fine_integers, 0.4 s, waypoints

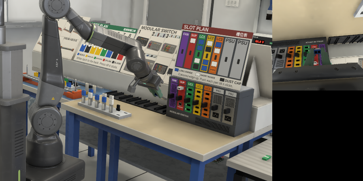R 442 -290 140, 68 -14 -72, 21 98 0, 18. Base. Camera -1108 -1046 574, 85 47 -24, 50 -86 7
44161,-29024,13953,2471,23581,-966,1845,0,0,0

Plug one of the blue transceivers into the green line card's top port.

44936,-35292,15474,2070,19648,-1417,45,9,-3,3
